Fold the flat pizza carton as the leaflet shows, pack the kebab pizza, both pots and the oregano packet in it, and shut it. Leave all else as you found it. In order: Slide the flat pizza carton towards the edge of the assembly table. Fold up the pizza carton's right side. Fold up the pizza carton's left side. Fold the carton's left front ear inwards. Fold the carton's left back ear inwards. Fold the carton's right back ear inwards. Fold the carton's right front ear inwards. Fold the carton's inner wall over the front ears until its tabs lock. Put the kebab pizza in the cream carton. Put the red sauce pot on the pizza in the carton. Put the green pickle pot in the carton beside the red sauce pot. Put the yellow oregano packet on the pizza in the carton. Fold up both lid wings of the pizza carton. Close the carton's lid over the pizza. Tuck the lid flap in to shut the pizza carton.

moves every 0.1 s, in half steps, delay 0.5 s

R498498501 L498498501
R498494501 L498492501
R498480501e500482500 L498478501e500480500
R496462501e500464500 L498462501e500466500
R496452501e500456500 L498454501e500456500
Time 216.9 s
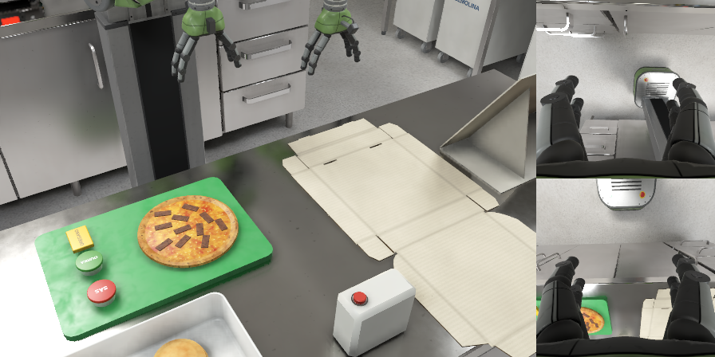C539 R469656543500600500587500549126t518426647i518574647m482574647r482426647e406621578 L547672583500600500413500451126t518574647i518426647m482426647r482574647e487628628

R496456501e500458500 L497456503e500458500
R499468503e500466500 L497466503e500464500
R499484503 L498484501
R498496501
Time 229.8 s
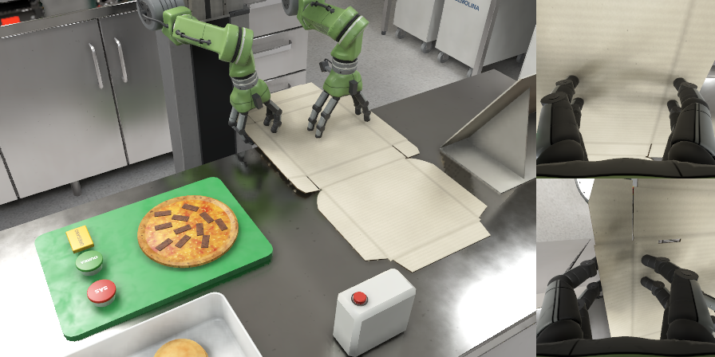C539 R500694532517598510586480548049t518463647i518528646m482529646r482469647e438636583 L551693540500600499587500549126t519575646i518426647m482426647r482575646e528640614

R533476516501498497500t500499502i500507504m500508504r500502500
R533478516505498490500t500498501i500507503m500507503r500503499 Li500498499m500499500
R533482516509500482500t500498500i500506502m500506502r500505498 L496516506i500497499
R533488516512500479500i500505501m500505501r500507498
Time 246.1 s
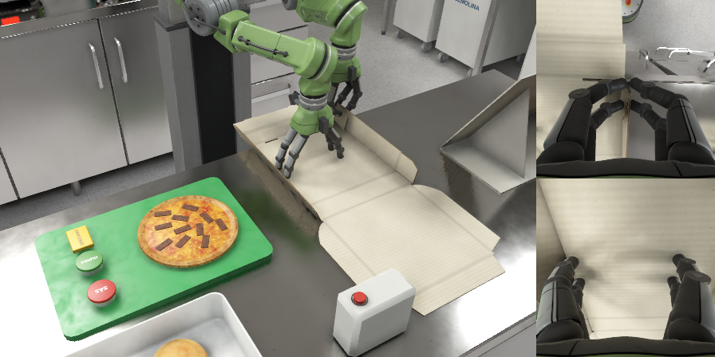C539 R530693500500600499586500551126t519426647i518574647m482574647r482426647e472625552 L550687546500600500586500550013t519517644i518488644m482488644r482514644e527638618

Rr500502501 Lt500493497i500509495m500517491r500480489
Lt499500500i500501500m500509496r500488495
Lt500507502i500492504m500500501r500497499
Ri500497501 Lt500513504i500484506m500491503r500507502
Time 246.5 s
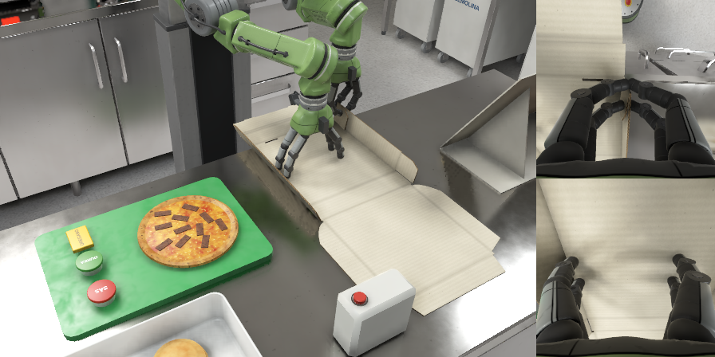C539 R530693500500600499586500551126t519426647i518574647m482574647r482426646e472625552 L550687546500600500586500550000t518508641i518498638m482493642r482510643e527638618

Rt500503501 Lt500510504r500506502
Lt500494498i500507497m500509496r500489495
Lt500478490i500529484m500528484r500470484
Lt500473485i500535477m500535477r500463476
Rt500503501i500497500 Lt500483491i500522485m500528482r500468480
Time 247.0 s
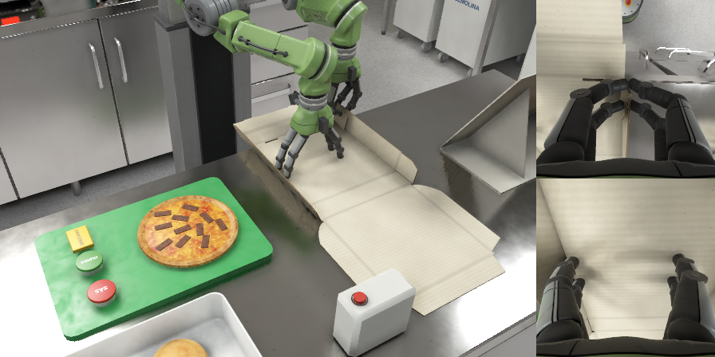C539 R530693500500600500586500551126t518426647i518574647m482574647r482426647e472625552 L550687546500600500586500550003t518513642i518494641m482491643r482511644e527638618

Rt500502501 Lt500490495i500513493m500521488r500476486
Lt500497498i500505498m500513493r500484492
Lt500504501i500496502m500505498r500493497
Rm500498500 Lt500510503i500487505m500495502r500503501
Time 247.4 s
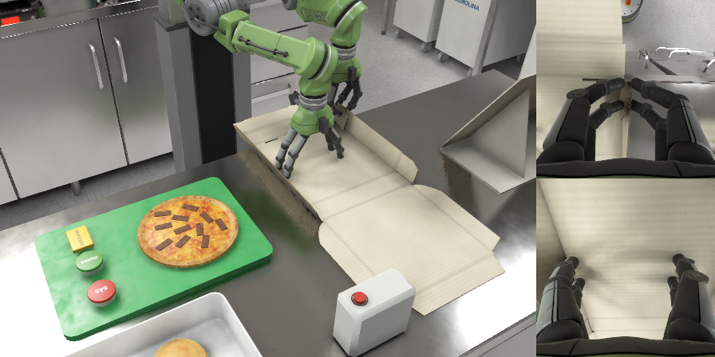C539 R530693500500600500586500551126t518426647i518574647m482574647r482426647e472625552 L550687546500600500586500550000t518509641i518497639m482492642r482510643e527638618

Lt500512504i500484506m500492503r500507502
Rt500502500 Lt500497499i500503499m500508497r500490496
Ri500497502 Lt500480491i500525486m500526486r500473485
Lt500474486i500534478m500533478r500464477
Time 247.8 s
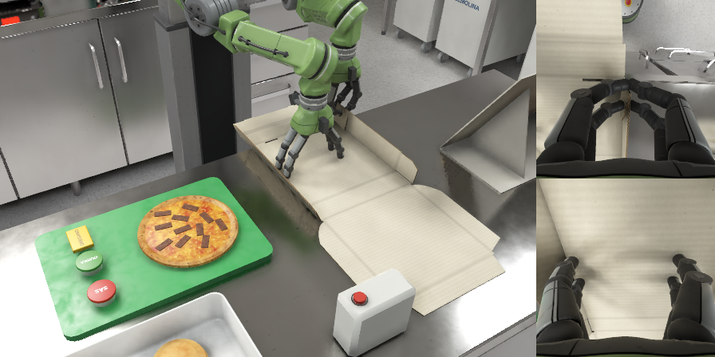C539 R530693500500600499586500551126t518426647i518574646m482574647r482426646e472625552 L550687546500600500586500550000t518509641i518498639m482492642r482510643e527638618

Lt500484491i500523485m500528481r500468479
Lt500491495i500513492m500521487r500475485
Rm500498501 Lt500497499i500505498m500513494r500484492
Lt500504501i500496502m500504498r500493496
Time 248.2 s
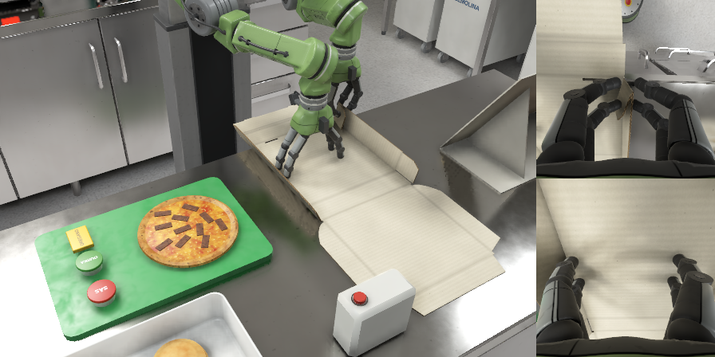C539 R530693500500600499586500551126t518426647i518574646m482574646r482426646e472625552 L550687546500600500586500550015t518518644i518487644m482488644r482514644e527638618

Lt500510504i500487506m500495502r500502501
Rt499502501 Lt500512504i500484506m500491503r500506502
Lt500497499i500503499m500508497r500490496
Rt499503502m500498502 Lt500480490i500525485m500526485r500473484
Lt500474486i500534477m500534478r500465477
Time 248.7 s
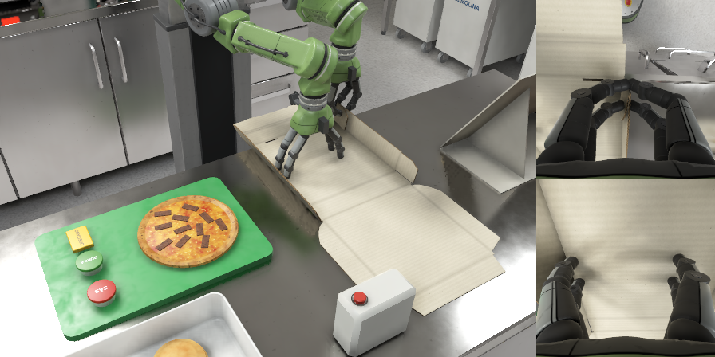C539 R530693500500600499586500551126t519426646i518574647m482574646r482426646e472625552 L550687546500600500586500550000t518509641i518498639m482492642r482510643e527638618

Lt500484491i500522485m500528481r500468479
Rt500504501 Lt500491496i500513493m500521488r500475486
Rt500503501r500501501 Lt500497499i500505498m500513493r500484492
Rm500498500 Lt500504502i500496503m500505499r500493497
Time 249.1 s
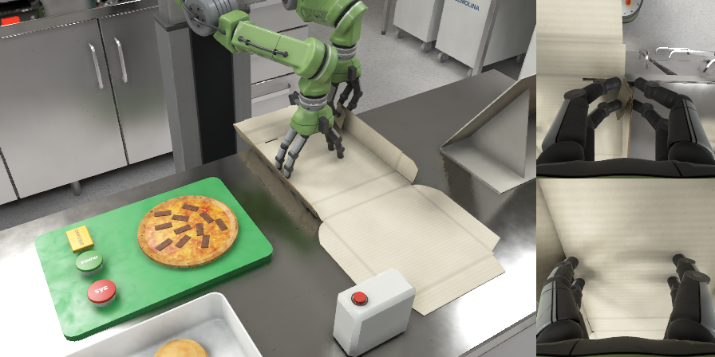C539 R530693500500600499586500551126t518426646i518574647m482574646r482426646e472625552 L550687546500600500586500550015t518518644i518487644m482488644r482513645e527638618

L498498501t500507503i500491504m500500501r500498499
L494492502t500509503i500488504m500497501r500501500
L491484503t500509503i500486505m500492503r500506502
L489478506t500512503i500482505m500484504r500513503
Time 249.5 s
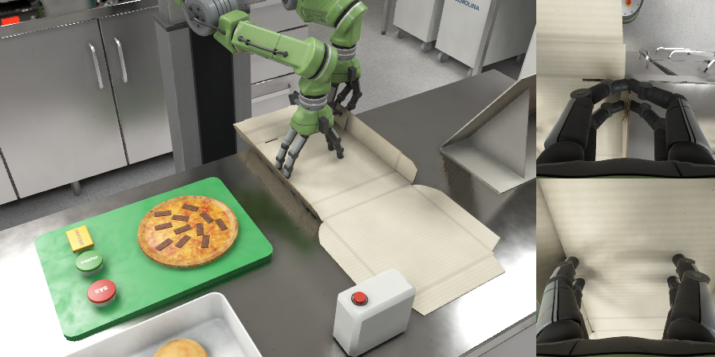C539 R530693500501600499586500551126t518426647i518574647m482574647r482426647e472625552 L550687546500600500586500550000t518509641i518498639m482492642r482510643e527638618

Rm500499500r500502501 L490476508i500486503m500485503r500513502
Rt500502501 L492474507r500511501
L494474506i500497500m500496500r500505500
L496474506r500501500
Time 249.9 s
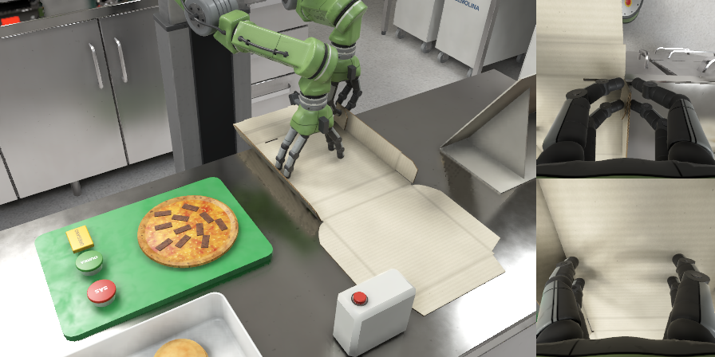C539 R530693500500600499586500551126t518426647i518574647m482574647r482426647e472625552 L549685546500600500586500550016t518519644i518486644m482488644r482514645e527637618

Rm500499501 L496476506i500501500r500498500
Rt500502500r500502500 L497484503t500499500
Ri500498501
Li500501500
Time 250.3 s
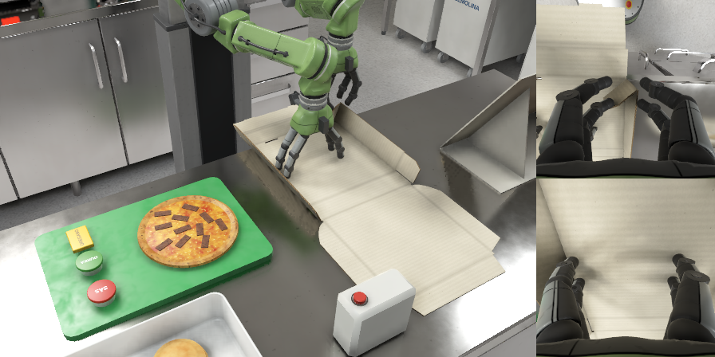C539 R530693500500600499586500551126t518426647i518574647m482574646r482426647e472625552 L548681547500600500586500550038t518527646i518473647m482474647r482527647e526636619

hold
Ri500497501
hold
Rm500498501 L499500503
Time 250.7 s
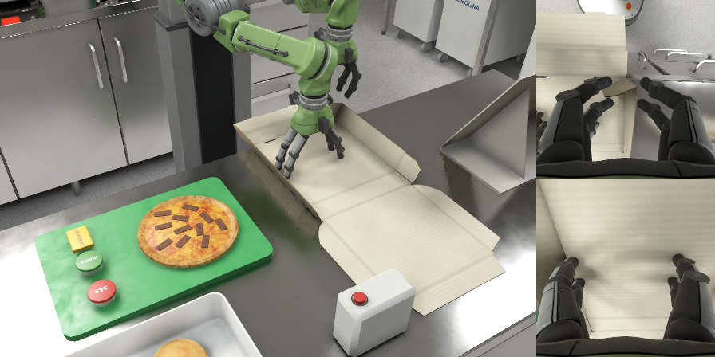C539 R530693500500600499586500551126t518426647i518574647m482574647r482426647e472625552 L547676548500600500586500550038t518527646i518473647m482474647r482526647e526634619

hold
Rr500501501
hold
Rt500502501
hold
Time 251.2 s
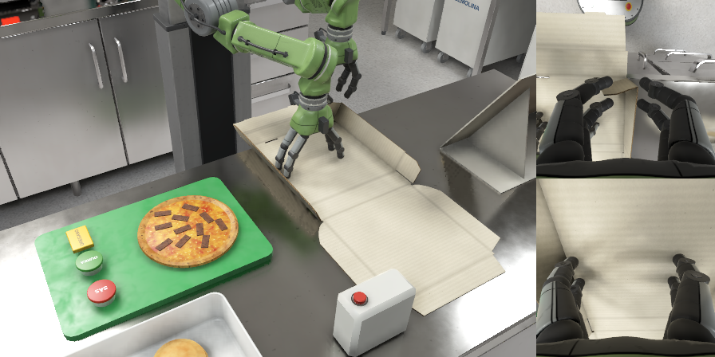C539 R530693500501600499586500551126t518426646i518574647m482574647r482426646e472625552 L547677548500600500586500550036t518527646i518474647m482474647r482526647e526634619

R494498508t500503502m500498500 L516498484497500499500t500498500i500503499m500504499r500497499
R496476518500502500500e498500505 L544498451494500496500t500494499i500509498m500510498r500491498e518508456
R492466532e484496522 L566498426490500495500t500498499i500503499m500503499r500497499
R480476547t500499500i500501500m500501500e472508535 L574496421489500493500t500501501i500498501m500497501r500502501
R467496558t500498498i500502499r500499499 L574496421489500493500m500495501
R465508559m500502499 L572496422487500492500t500501501r500503501
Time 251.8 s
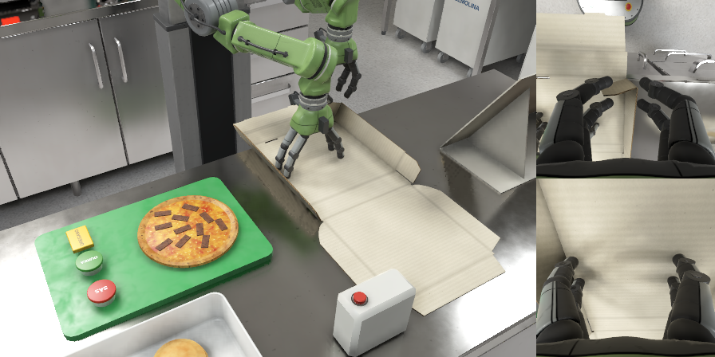C539 R530693500501600499586500551126t518426646i518574647m482574647r482426647e472625552 L547677548500600500586500550036t518526646i518474647m482474647r482526647e526634618

R473518543t500499499 L574494421487500492500
R486532522t500499500m500501500 L574496421487500492500
R496532508503500501500 L576496419487500492500
L576498419487500492500
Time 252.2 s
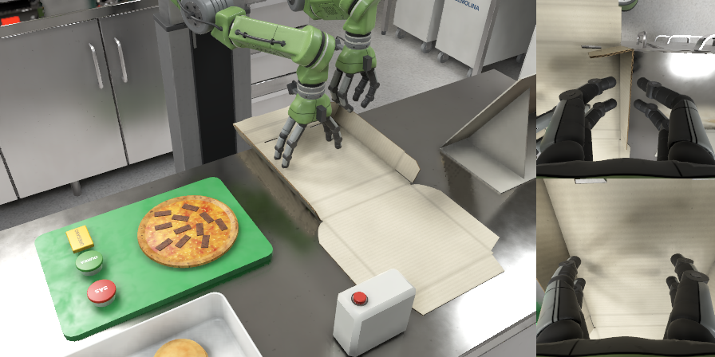C539 R528689506501600499587500550126t518428648i518572647m482572647r482427647e469626557 L559677535503600495586500550029t518524646i518478646m482478646r482522646e531635608

Rm500499500 L576498419489500491500
L576498419489500491500
Rr500502501 L571498425487500494500
Rt499502501 L563498432487500494500
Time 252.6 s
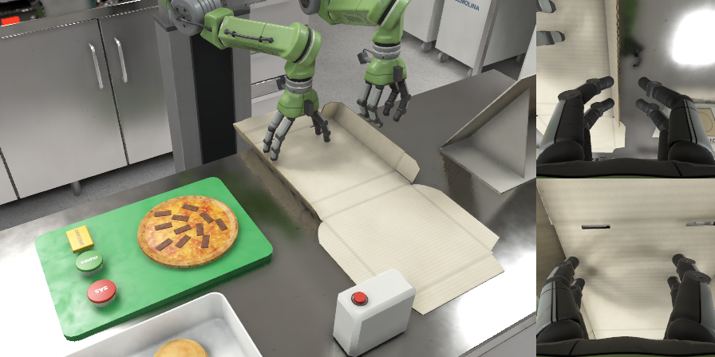C539 R523693515501600499587500550126t519426646i518574646m482575646r482426646e462630564 L577676516508599487586500550033t518525647i518476647m482475646r482524647e542629591

Ri500501500 L548506454492500494500
Rt499503501 L533520484494500496500
Rr500503502 L519536506495500498500
Rm500499501 L511540509495500498500
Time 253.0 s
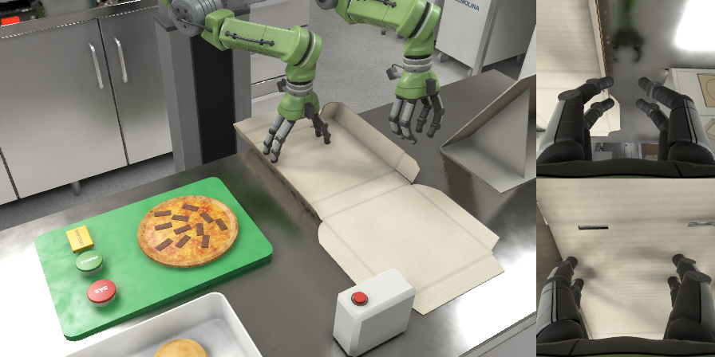C539 R523694515501600500587500550126t519425646i518574646m482574646r482425646e463630563 L593676498512597480586500550033t518525647i518476647m482475646r482524647e551618578

L506540504
Rr500503501 L503534501
Rt500503501 L493524498
Rr500504501 L483510493502500499500
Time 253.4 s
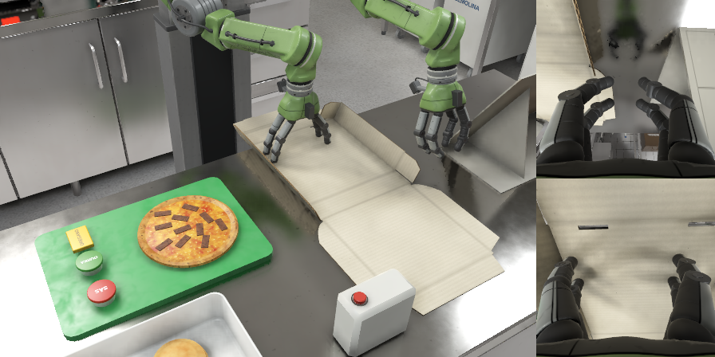C539 R523694515500600500587500550126t519425646i518574647m482574646r482425646e463630563 L602678491515596475586500550033t518525647i518476647m482475646r482524647e555611574

L476498487504500501500t500501500i500498500m500499500r500502500e497470478
L471492483505500502500
Rt499503502m500498501 L464490483505500502500t500503500i500496500m500497500r500503500
L459494487506500504500i500495500
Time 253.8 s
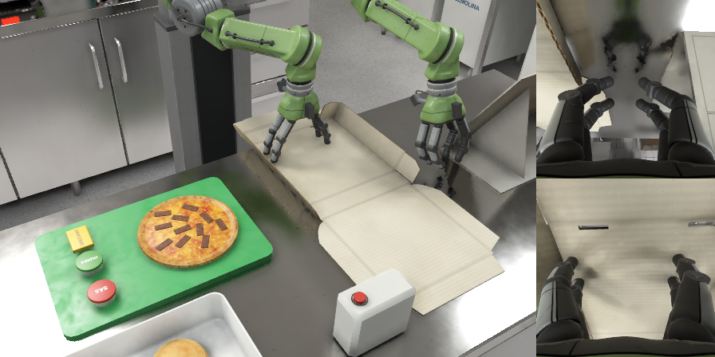C539 R523693515500600500587500550126t518425646i518574647m482574647r482425647e463630564 L604686492515595473587500550033t518525647i518476647m482475646r482524647e556612574

L456496490t500504500i500493500m500496500r500504500
Rr500504502 L452496496503500503500i500493500r500503500
Rm500498500 L449498505503500501500t500503500i500493500m500497500r500503500
L451498513
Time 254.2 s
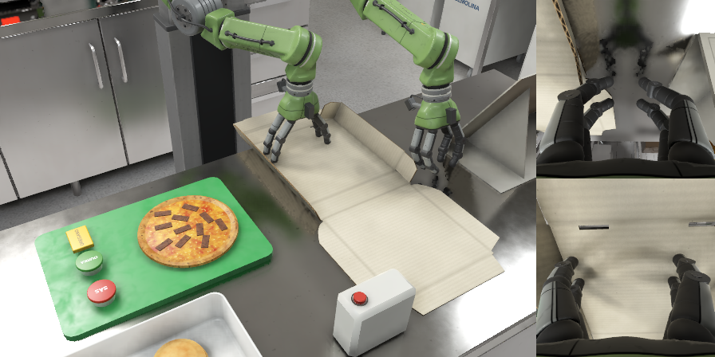C539 R523694515500600500587500550126t519426646i518574647m482575647r482426646e463630563 L600687489515596476587499550034t518525647i518475647m482474647r482526647e555608571

Rt500504501 L457500523m500499500
L462500530
L469500538t500499500i500502500m500501500r500499500
Rm500497501 L476500542i500503500e480546541
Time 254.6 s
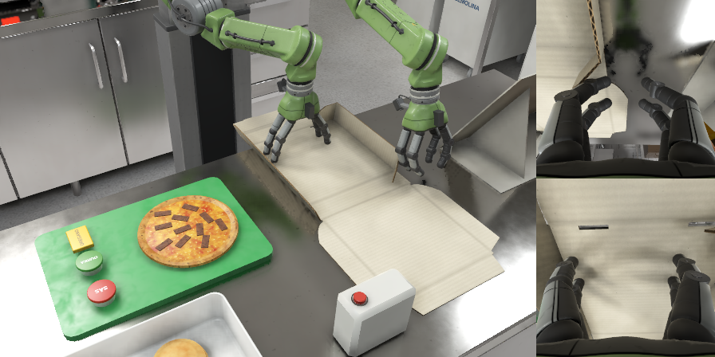C539 R523693515500600500587500550126t518426647i518574647m482574647r482425646e463630563 L591686487512597479587500550043t518530647i518471646m482471647r482529647e552608569

L486500534i500503500e488534532
Rt499504501r500504501 L493500517i500503500
Rm500497502
hold
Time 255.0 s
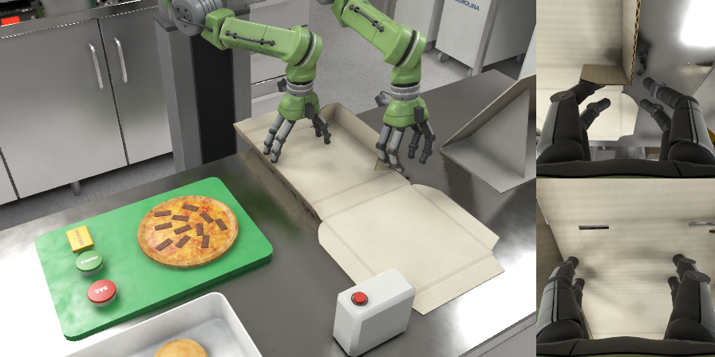C539 R523693515500600500587500550126t519426647i518574647m482575646r482426647e463630563 L581686491513597479586500550049t518531647i518466646m482469647r482531647e545617575

Lt500498500m500501500r500499500
Lt500490497i500512497m500512497r500487497
Ri500499500 Lt500479493i500528491m500528491r500472490
Lt500472488i500539482m500538482r500461481
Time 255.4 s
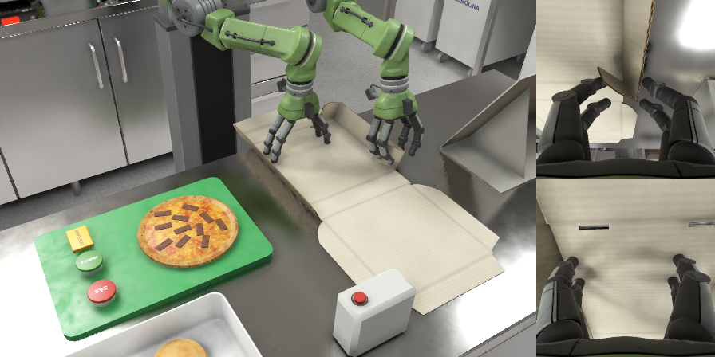C539 R523693515500600500587500550126t518426646i518574646m482574646r482426647e463630563 L578685497513597479587500550045t518530647i518470646m482470647r482530647e542625582

Lt500482492i500524489m500524489r500477489
Lt500490498i500506500m500509498r500491498
L498498501i500504502m500507500r500493500
Ri500499501 Lt500489497i500507500m500510498r500490498
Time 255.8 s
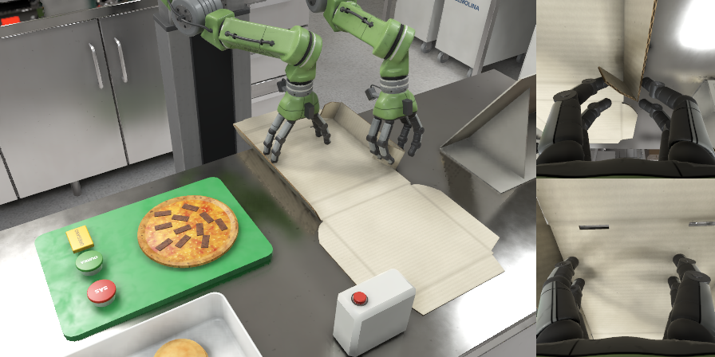C539 R523693515500600500587500550126t518426646i518574646m482575647r482426646e463630563 L578686497512597479587500550038t518527646i518472646m482473646r482527646e542624582

Rt500504502r500505502 Lt500488496i500510497m500512495r500488496
Rm500496501 Lt500485494i500514494m500515493r500485493
L496504499t500481490i500520490m500521488r500479488
L496502499t500486493i500515493m500516492r500485492
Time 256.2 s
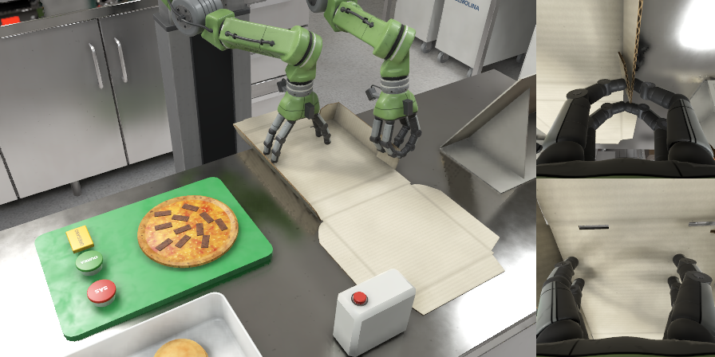C539 R523693515500600500587500550126t518426646i518574646m482574647r482426646e463630563 L578686497512597479587500550002t518512642i518494640m482494639r482505639e542624582

Rm500497501 L496496495t500496498i500505498m500505498r500495498
L495488491t500501500i500500501m500499500r500501500
L498478488t500501500i500499500r500501500
L502472489t500501500i500498500m500499500r500501500
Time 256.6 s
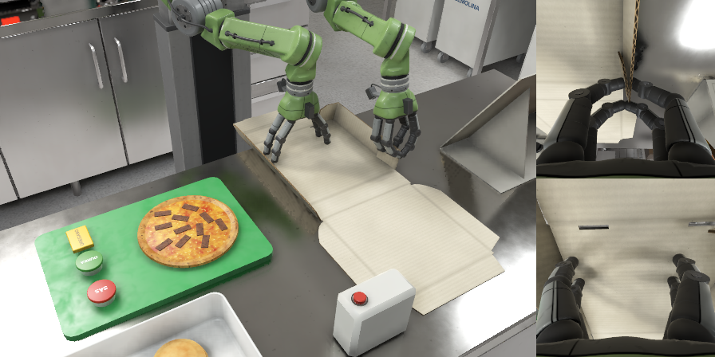C539 R523693515500600500587500550126t518426647i518574647m482574647r482426646e463630563 L578685497512597479587500550001t518510644i518493642m482494642r482504642e542624582

L504470492t500500499i500498500m500498500r500502500
L502472495t500504499i500494500m500494500r500507500
Rr500504502 L503474497t500510501i500487502m500487502r500514503
L501476497503500501500t500504501i500493502m500493502r500509503
